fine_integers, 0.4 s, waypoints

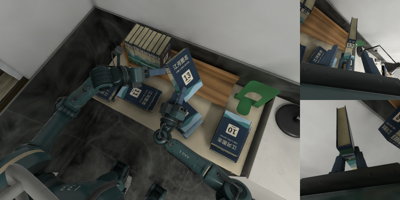R 577 -30 1031, 97 11 21, 7 73 -68, 24. L 554 69 1132, 72 -51 -47, -7 -73 68, 62. Base. Camera 262 -112 1695, 30 24 -92, 49 -87 -7
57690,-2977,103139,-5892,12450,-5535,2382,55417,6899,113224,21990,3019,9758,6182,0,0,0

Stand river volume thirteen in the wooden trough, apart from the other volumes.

57710,-3015,103224,-5864,12393,-5551,0,60318,3147,109973,22255,2678,9044,6182,3,-7,-2
